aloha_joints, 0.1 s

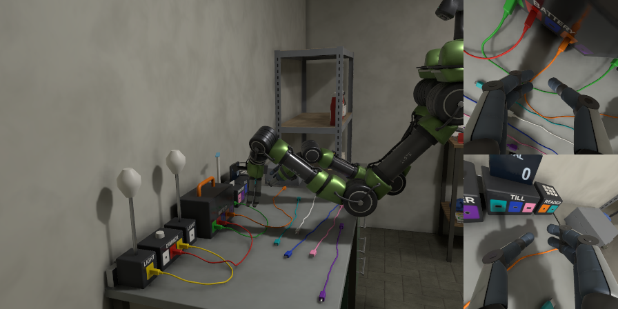R joints -26 21 98 -16 -74 100, 699 -75 92, 69 -57 -44, -32 -79 52, 20, tips 0 -19 145, 12 18 146, -12 18 147. L joints 7 35 93 35 -101 122, 685 246 96, 15 8 -99, 46 -89 0, 23, tips 0 21 146, 12 -19 147, -12 -19 147. Torso joints 565. Base. Camera 262 1466 526, 36 -91 -20, -93 -36 -4
[0.129, 0.608, 1.615, 0.602, -1.758, 2.123, 0.18, 0.000, 0.021, 0.146, 0.012, -0.019, 0.147, -0.012, -0.019, 0.147, -0.461, 0.374, 1.714, -0.280, -1.295, 1.739, 0.16, 0.000, -0.019, 0.145, 0.012, 0.018, 0.146, -0.012, 0.018, 0.147, 0.565, 0.000, 0.000, 0.000]

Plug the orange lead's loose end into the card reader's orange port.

[0.129, 0.608, 1.615, 0.603, -1.758, 2.123, 0.18, 0.000, 0.021, 0.146, 0.012, -0.020, 0.147, -0.012, -0.019, 0.147, -0.465, 0.402, 1.656, -0.451, -1.299, 1.964, 0.16, 0.000, -0.019, 0.145, 0.012, 0.018, 0.146, -0.012, 0.018, 0.146, 0.565, 0.000, 0.000, 0.000]
